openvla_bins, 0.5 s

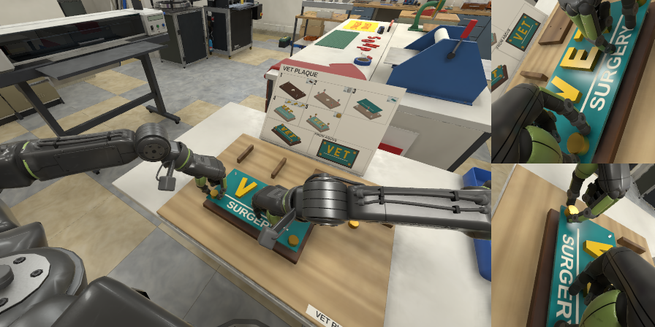R 49 147 505, 0 71 70, -61 -56 56, 19, tips 15 23 125, 15 71 126, 6 44 74, -10 40 66, -21 39 60. L -89 83 566, 0 71 70, -96 20 -21, 4, tips 2 -32 124, 30 -58 125, 7 -44 70, -10 -42 63, -22 -41 56. Base. Camera 529, 0 -72 -70

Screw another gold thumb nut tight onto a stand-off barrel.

128 128 128 128 128 128 51 128 128 128 128 128 128 128 128 128 128 128 128 128 128 128 128 128 128 128 128 128 41 142 133 128 115 124 128 128 128 128 128 128 128 128 128 128 128 128 128
